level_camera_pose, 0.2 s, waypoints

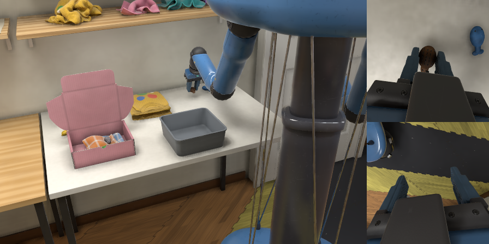R 669 841 1524, 0 100 0, 18 0 98, 81. L 24 753 1749, -14 92 36, 93 0 37, 32. Base. Camera 1584, -1 48 88, 100 3 0
R667710631500600500518500598081 L506688687486592536593500537032 B500500500

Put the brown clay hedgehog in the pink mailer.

R667710631501600500518500598081 L505675671486593535593500537030
